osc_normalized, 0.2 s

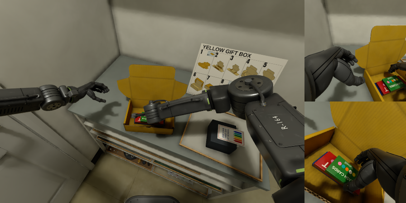R 519 7 831, 4 2 -100, 100 -7 4, 67, tips 12 -1 104, 18 79 106, 3 79 105, -10 79 102, -23 80 90. L 535 215 960, 6 -70 -72, -99 4 -12, 43, tips 13 -11 105, 18 -68 105, 3 -67 105, -10 -67 102, -23 -70 92. Base. Camera 129 4 1421, 63 0 -78, 0 -100 0

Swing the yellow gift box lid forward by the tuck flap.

[-0.006, -0.020, 0.169, 0.114, -0.175, -0.002, -0.67, 0.000, 0.000, 0.000, 0.000, 0.000, 0.000, 0.000, 0.000, 0.000, 0.000, 0.000, 0.000, 0.000, 0.000, 0.000, 0.244, -0.029, 0.004, -0.197, 0.082, 0.049, -0.07, 0.000, 0.000, 0.000, 0.000, 0.000, 0.000, 0.000, 0.000, 0.000, 0.000, 0.000, 0.000, 0.000, 0.000, 0.000, 0.000, 0.000, 0.000]
